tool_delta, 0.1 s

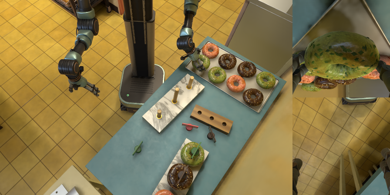R -367 1006 530, 0 100 0, 99 0 -10, 126, tips 0 -75 146, 12 74 147, -12 74 147. L 315 1118 795, 55 84 6, -11 0 99, 111, tips 0 66 146, 12 -62 147, -12 -62 147. Base. Camera 1190, -3 90 44, 100 3 0

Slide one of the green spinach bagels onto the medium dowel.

R500500500 L487478455507500510485t500496500i500503500m500504501 B500500500
